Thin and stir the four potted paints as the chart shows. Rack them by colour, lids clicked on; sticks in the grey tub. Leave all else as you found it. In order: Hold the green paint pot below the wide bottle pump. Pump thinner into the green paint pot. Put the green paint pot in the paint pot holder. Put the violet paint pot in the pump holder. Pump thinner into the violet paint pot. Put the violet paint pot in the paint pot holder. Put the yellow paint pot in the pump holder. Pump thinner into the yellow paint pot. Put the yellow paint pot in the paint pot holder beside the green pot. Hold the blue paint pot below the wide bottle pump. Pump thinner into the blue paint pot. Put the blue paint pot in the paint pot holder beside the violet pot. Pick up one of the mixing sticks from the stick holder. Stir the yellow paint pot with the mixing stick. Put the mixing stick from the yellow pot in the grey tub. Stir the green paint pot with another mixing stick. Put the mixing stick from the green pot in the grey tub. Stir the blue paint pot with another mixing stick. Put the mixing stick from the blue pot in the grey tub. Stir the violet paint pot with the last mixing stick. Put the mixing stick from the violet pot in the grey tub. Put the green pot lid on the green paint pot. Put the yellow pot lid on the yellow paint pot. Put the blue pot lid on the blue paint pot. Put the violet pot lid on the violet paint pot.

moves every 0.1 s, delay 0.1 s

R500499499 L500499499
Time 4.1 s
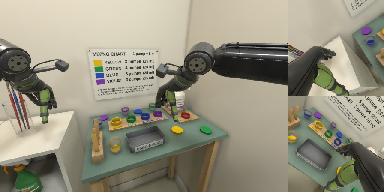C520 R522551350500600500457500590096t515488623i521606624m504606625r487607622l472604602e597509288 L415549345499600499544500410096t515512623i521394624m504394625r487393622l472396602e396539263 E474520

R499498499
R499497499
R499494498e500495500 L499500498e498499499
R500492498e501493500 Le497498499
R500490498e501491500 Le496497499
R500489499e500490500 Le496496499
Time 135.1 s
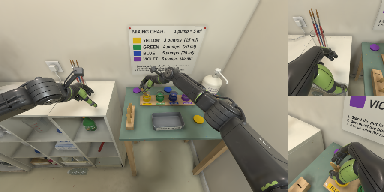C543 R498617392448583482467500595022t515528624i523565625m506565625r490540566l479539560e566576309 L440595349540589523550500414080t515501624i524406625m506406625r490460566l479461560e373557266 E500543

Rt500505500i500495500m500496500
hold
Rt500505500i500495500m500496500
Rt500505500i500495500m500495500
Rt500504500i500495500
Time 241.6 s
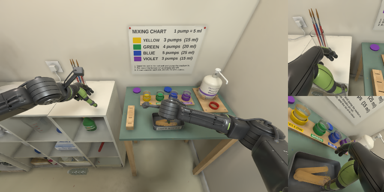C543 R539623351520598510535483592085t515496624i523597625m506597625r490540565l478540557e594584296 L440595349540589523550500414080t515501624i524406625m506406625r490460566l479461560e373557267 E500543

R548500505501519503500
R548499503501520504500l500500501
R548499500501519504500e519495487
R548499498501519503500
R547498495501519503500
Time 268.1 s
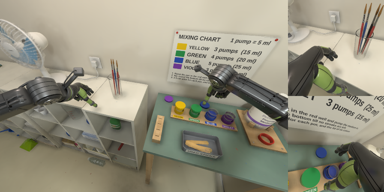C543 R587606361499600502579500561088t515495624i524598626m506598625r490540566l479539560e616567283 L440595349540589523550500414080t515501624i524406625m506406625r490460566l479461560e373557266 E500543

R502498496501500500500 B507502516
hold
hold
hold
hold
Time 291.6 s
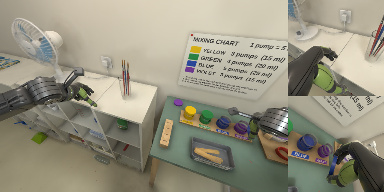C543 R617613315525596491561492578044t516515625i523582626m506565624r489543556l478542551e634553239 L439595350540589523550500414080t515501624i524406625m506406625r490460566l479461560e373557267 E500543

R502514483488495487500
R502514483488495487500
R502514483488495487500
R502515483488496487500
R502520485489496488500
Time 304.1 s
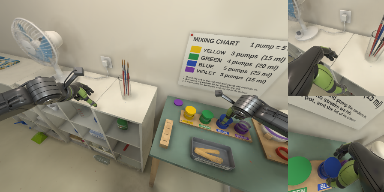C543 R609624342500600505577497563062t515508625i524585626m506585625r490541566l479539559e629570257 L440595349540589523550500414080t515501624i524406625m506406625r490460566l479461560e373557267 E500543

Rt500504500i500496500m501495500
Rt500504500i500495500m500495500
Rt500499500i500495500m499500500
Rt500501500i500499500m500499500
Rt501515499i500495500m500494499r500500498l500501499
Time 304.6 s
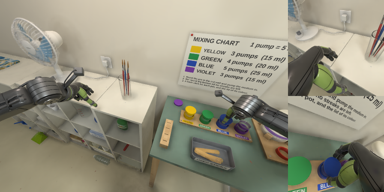C543 R609624342500600505577497563054t515510625i524580626m506580625r490540566l479539559e629570257 L439595349540589523550500414080t515501624i524406625m506406625r490460566l479461560e373557267 E500543

Rt502529495i499488498m500487497r500500497l500500498
Rt503537491i498483497m500483495r500500497l501500497
Ri498482497r500500497l501501497
Rt503536490i498480496m499480494r500500497l501501497
Rr500500497
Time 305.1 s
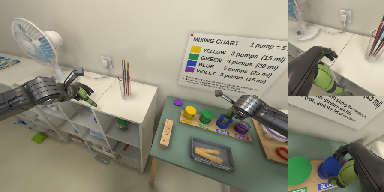C543 R609623343500600505577497563050t515514624i524580626m506579625r490540563l479539556e629570257 L439595349540589523550500414080t515501624i524406625m506406625r490460566l479461560e373557267 E500543

R499502499t503535490i499481496m500479494r500500497l500500498
R499502499500500500500
Rr500501497l500500498
R499504499
R499507499
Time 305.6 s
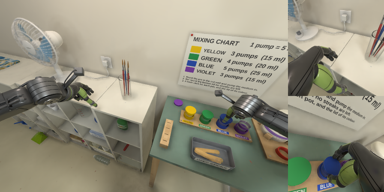C543 R609623343501600506577496563045t515516624i524576625m507579625r491540559l479540553e629570257 L440595350540589523550500414080t515501624i524406625m506406625r490460566l479461560e373557267 E500543

R499511499i498482496r499501499l500501499
R499514499
R499514498
Rr500501499l500501499
hold
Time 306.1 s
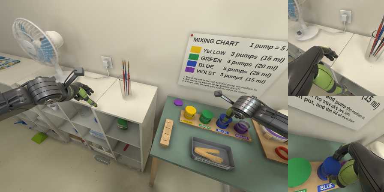C543 R610623344502600508578494563046t515516624i524576625m507579625r490541557l479541552e630570258 L440595350540589523550500414080t515501624i524406625m506406625r490460566l479461560e374557268 E500543

hold
R499508498t501519497i499491499m499489498
R499502498t500501500i500499500m500499500l500500501
R499500499t500498500i500502500m500502500
R499499499t500496500i500504500m500504500
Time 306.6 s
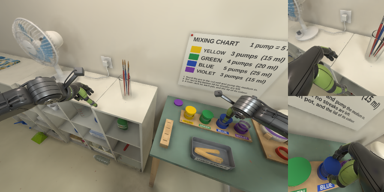C543 R609623343501600507577495563047t515516624i524576626m507579625r490542556l478542551e629570258 L440595350540589523550500414080t515501624i524406625m506406625r490460566l479461560e373557268 E500543

Rt500489500i500511500m500510500r500499502l501499502
R499500498t500489500i500513500m500513500r500497503l500499503
R500501498t500493500r500499506l501498505
R500502499t500499500i500502500m500501500r500499504l500499503
R500502499i500498500m500496500r500500503l500500503
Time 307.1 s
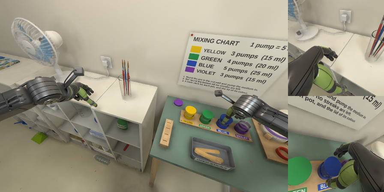C543 R609623343500600506577496563071t514505624i524590626m507593625r490540560l478540555e629570257 L440594349540589523550500414080t515501624i524406625m506406625r490460566l479461560e373557267 E500543

R500502499r500500502l500500502
Rm500497500r500500502
Rr500500502l501500501
Rr500500502l501500501
hold
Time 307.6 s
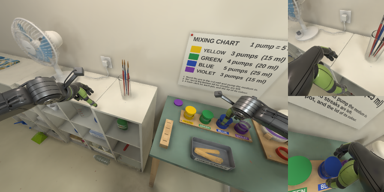C543 R609625342500600505577496563068t514505624i524588626m507588625r490540564l478540558e629570257 L439594349540589523550500414080t515501624i524406625m506406625r490460566l479461560e373557267 E500543

Rr500500501l500499501
hold
Rt501503500i500497500m500496500
R499499500t501504500i500496500m500495500
Rt500504500i500495500m500495500
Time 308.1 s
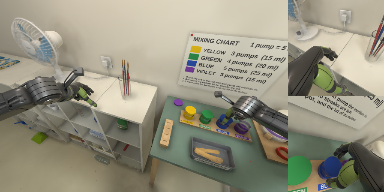C543 R609625342500600505577496563066t515506624i524587626m507587625r490540566l479539559e629570257 L439595349540589523550500414080t515501624i524406625m506406625r490460566l479461560e373557267 E500543

R499499500t500504500i500495500m500495500
Rt500504500i500495500m500495500
Rt500504500i500495500m500495500
Rt500499500i500495500m499500500
Rt500504500i499498500m500498499
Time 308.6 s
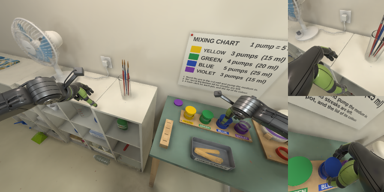C543 R609625343500600505577496563054t515510624i524580626m507580626r490540566l479539559e629570257 L439595349540589523550500414080t515501624i524406625m506406625r490460566l479461560e373557267 E500543

Rt501512499i499496499m500495498r500501498l500501498
R499498499t501519498i499494499m500492498r500500497l501500497
R499496499t501519498i499493499r500500497l501501497
R500493499t501519497i499491499m500490498r500500497l501501498
R500491499r500500497l501500498
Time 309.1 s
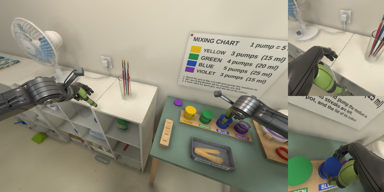C543 R608624343500600505577496563052t515512624i524579625m506579625r490540563l479539557e629570258 L439595349540589523550500414080t515501624i524406625m506406625r490460566l479461560e373557267 E500543

R500492499r500500497l500500498
Rr500500497l500500498
hold
Rt500518498r500501498l500501498
Rt500515498i499492499m500492498
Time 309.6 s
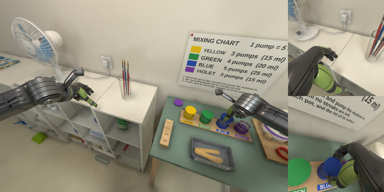C543 R609622343500600505577496563052t515512624i524579625m506579625r491540559l479540554e629569257 L439595349540589523550500414080t515501624i524406625m506406625r490460566l479461560e373557267 E500543

R499503499t500506500i500497500m500497500l500500499
R499508499t500499500i500501500m500501500r500499501l500499501
R500508499t500497500i500503500m500503500
Rt500496500i500505500m500505500
R500498499t500487500i500514500m500514500r500500503l500500502
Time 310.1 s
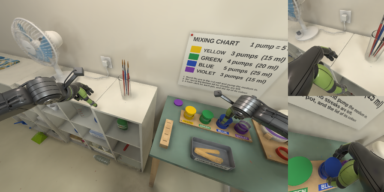C543 R608625343500600505577496563056t515510624i524581625m506581625r491540558l478540553e629570257 L439595349540589523550500414080t515501624i524406625m506406625r490460566l479461560e373557267 E500543

R499496499t500486500i500515500m500515500r500500503l501499503
R499492499t500491500l501498503
R499487499r500500502l501499503
R498484500r500500502l500500502
R495485503500502500500
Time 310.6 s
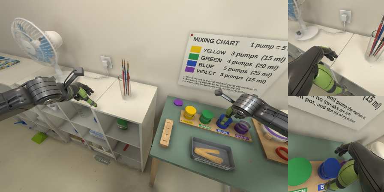C543 R608622343500600506577496563085t515496624i524597625m506597625r491540562l479538557e629570257 L439595349540589523550500414080t515501624i524406625m506406625r490460566l479461560e373557267 E500543

R485486512499504500500r499500502l500500501e491505522
R474487523499507500500l500500501
R464490532499508500500r500500502l500500501
R459495535499508500500
R457499536499508500500r500501501
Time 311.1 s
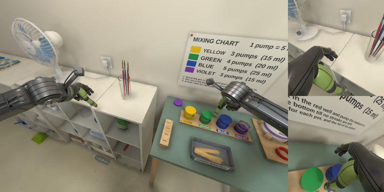C543 R598615352500600504583497556086t515496624i524597625m506597625r490540565l479539559e621574272 L439595350540589523550500414080t515501624i524406625m506406625r490460566l479461560e373557267 E500543

R457501536499507500500
R458502536499507501500
R459504536499508501500e450499540
R458507536499508500500
R459511535500508500500
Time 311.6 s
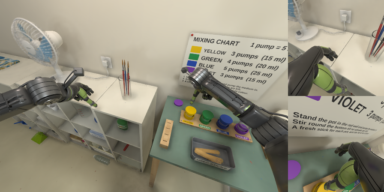C543 R576616372500600501590500544085t515496624i524597625m506597625r490540566l479539559e597579296 L440595349540589523550500414080t515501624i524406625m506406625r490460566l479461560e373557267 E500543

R464518531500508500500
R470523526500508500500
R481523516500506500500
R493518506500503500500
R500511500
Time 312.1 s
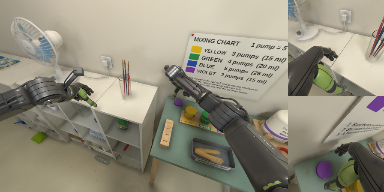C543 R558625387501600500595500531086t515496624i524597625m506597625r490540566l479539559e568577308 L440595349540589523550500414080t515501624i524406625m506406625r490460566l479461560e374557266 E500543

R502504499501501500500
hold
hold
R501505498t500503500i500496500m500496500
R502511497t500505500i500495500m500495500
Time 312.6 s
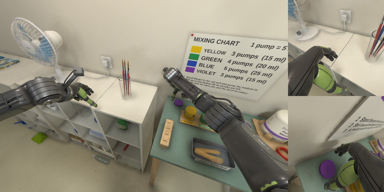C543 R558629388501600500596499529086t515496624i524597625m506597625r490540566l479539559e565577309 L440595349540589523550500414080t515501624i524406625m506406625r490460566l479461560e373557266 E500543

R502516497500500501500i500495500m500495500
R502517498t500504500i500495500m500495500
R501515498t500504500i500495500m500495500
R501511499t500504500i500495500m500495500
R501507498t500504500i500495500m500495500
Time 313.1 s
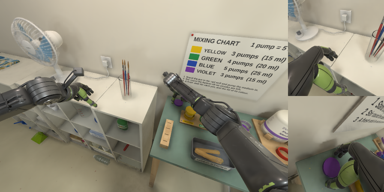C543 R558636387500600500596500530071t515503625i524589625m506589625r490540566l479539559e564581308 L440595349540589523550500414080t515501624i524406625m506406625r490460566l479461560e373557266 E500543

R501505498t500504500i500495500m500495500
Rt500504500i500495500m500495500
Rt500504500i500495500
Rt500504500i500495500m500495501
Rt500504500i499495500m500495501
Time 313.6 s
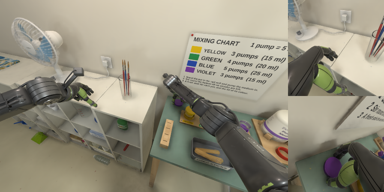C543 R559638388501600501596499529060t515509625i524583625m506584625r490540566l479539559e563581308 L440595349540589523550500414080t515501624i524406625m506406625r490460566l479461560e373557267 E500543

Rt500504500i499495500
Rt500499500i499500500m500495500
hold
Rt500503500i500498500m500498500
Rt501512499i500493499m500496499r500500498l500501499
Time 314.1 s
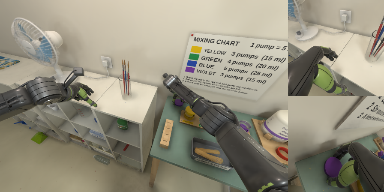C543 R559638388501600501596499530056t515510625i523581625m506582625r490540566l479539559e563581308 L440595349540589523550500414080t515501624i524406625m506406625r490460566l479461560e373557267 E500543

R499501498t502524496i500487498m500491498r500500497l501501498
R499500498t503534492i499481497m500484496r500500497l501501497
R500494498t503534492i498481497m499484496r500500497
R501489498t503535491i498478496m499481496r500500497l500500498
R503484498r500500497l500500498
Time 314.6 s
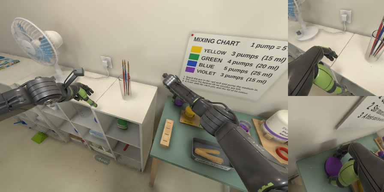C543 R558638387500600500596500530051t515514624i524579625m506581624r490540562l479540556e563581308 L440595349540589523550500414080t515501624i524406625m506406625r490460566l479461560e373557266 E500543

R506482496500499500500r500500497l500500498
R519479493e526494497
R531476488500498500500t503537490i497481496r500501497l500501498
R543477484500498500500
R549481481500498501500
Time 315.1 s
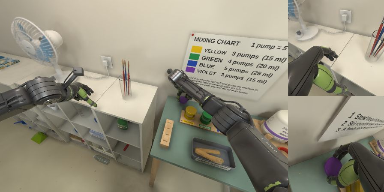C543 R565628385501600500595499531050t515513625i524578625m506579625r490540558l479540553e576579306 L440595349540589523550500414080t515501624i524406625m506406625r490460566l479461560e374557266 E500543

R551484479500498501500r500501499l500501499
R550486477500498500500
R549487474500498500500e544494473
R546487471500498500500t502537490r499501499l500500499
R544487467500498500500
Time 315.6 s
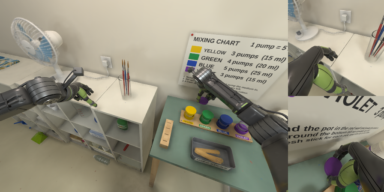C543 R591620373500600501594500535050t515514625i523578625m505580625r490542557l478542552e600578294 L440595349540589523550500414080t515501624i524406625m506406625r490460566l479461560e373557266 E500543

R542487464500498500500
R540487461500498500500
R537488460499498500500
R536489458499498500500
R534490459500498500500
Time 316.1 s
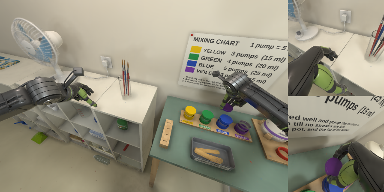C543 R613614354500600500592500538050t515514624i523578625m505580625r490543556l478542551e621574273 L439595349540589523550500414080t515501624i524406625m506406625r490460566l479461560e373557267 E500543

R532493460500498500500
R528498464500498500500
R519503476
R510506487499499500500
R503505495
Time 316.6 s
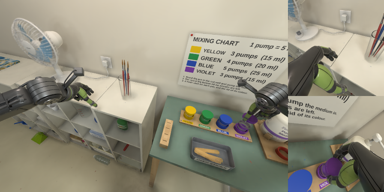C543 R628613336500600501591500541050t515514624i523578625m505580625r490543556l478542551e631563252 L439595350540589523550500414080t515501624i524406625m506406625r490460566l479461560e373557267 E500543

hold
hold
hold
R497505501501500499500
R495511504501500498500
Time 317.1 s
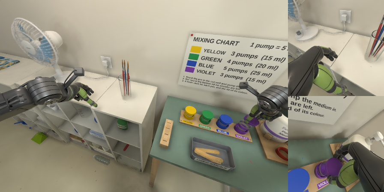C543 R629615335499600499591501542050t515514624i523578625m505580625r490543556l478542551e632563251 L439595349540589523550500414080t515501624i524406625m506406625r490460566l479461560e373557267 E500543

R496515504
R499513501500500499500
R500510499
R500507499
R499503499t501536490m501482495r500501500e500498501
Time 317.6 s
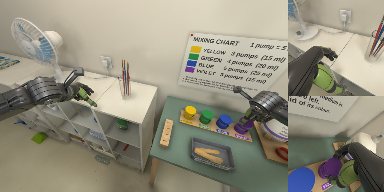C543 R628621336502600500591499542050t515514624i523578625m505580625r490543556l478542551e631566252 L439595349540589523550500414080t515501624i524406625m506406625r490460566l479461560e373557267 E500543

hold
hold
hold
R501498499
R502498499
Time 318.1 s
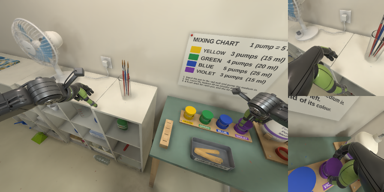C543 R628623336502600500591498542050t513514624i523577625m507580625r490543556l478542551e631566253 L439595349540589523550500414080t515501624i524406625m506406625r490460566l479461560e373557267 E500543

R501501499
R500505499t504536491
hold
R500501499
hold
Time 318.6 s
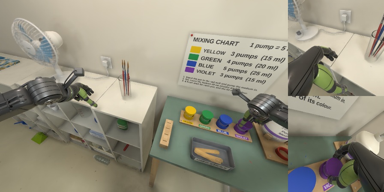C543 R629624336502600500591499542050t513513624i523577625m507580625r490543556l478542551e631566253 L439595349540589523550500414080t515501624i524406625m506406625r490460566l479461560e373557267 E500543

Rt505537490
hold
R499502499
R499505499
R499508499
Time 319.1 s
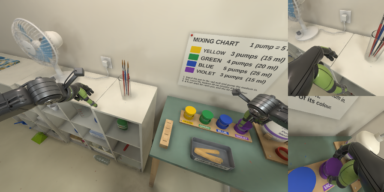C543 R629625336502600500591498542050t514513624i523577625m507580625r490543556l478542551e631566253 L439595349540589523550500414080t515501624i524406625m506406625r490460566l479461560e373557267 E500543

R499510499
R499510499
hold
R499504499
R499498499
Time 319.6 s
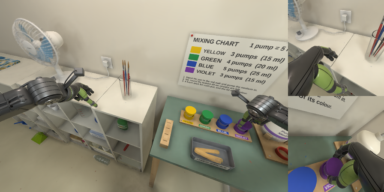C543 R630626337502600501591498542050t514513624i523577625m507580625r490543556l478542551e631567254 L440595350540589523550500414080t515501624i524406625m506406625r490460566l479461560e374558268 E500543

R499493499
R499488499
R499489499
R499494498
hold
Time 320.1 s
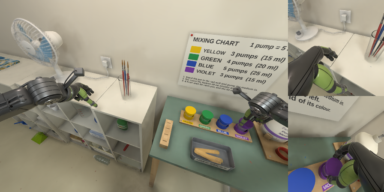C543 R629622336502600500591498542050t515513624i523577625m507580625r490543556l478542551e631566253 L439595349540589523550500414080t515501624i524406625m506406625r490460566l479461560e373557267 E500543

hold
R500504500t503528494i499486498m500487497
R500509499t501510499i500495500m500495499
R499507499t500499500i500501500m500501500
Rt499497500i499503500m500503500
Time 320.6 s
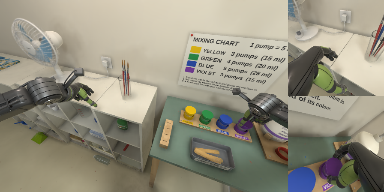C543 R629624336502600500591499542051t515513624i524578625m507580625r490543556l478542551e631566253 L439595349540589523550500414080t515501624i524406625m506406625r490460566l479461560e373557267 E500543

R499498499t500495500i499505500m500505500
R500496499t500484499i500517500m500517500r500498503l501499504
R500491499t501478499i500525499m500524500r500499503l500499503
R500486498i500519499m500518500r500498506l501498505
R498483496t500492499m500508500r500499504l500499503
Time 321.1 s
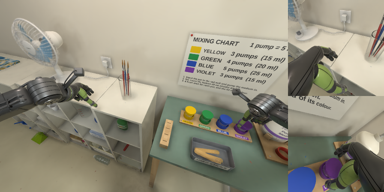C543 R629623336502600500591498542086t515496624i524597626m507598626r490542558l478541553e631566253 L439595349540589523550500414080t515501624i524406625m506406625r490460566l479461560e373557267 E500543

R496481491r500500502l500500503
R492474481r500500502l500500503
R489466471r500500502l501500502
R487463466r500500502
R487465466r500500502l501500501
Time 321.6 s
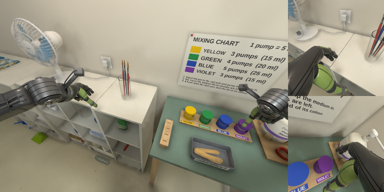C543 R626611329502600501591498542096t515488623i523605625m507606626r490541563l478539558e633559246 L439595349540589523550500414080t515501624i524406625m506406625r490460566l479461560e373557267 E500543

R490473474
R493482483
R496492492r500499501
hold
R500499499500500500500
